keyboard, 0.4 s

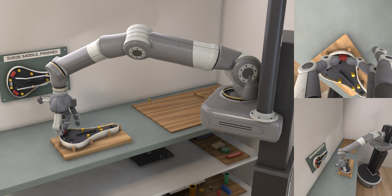R -364 738 1481, -1 100 0, 16 0 99, 17, tips 0 -21 160, 30 95 176, 0 19 161, -30 95 176. Base. Camera 803, 0 37 93, 100 1 0

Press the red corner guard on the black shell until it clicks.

> f4 thumb 0 -29 20 middle 0 41 32
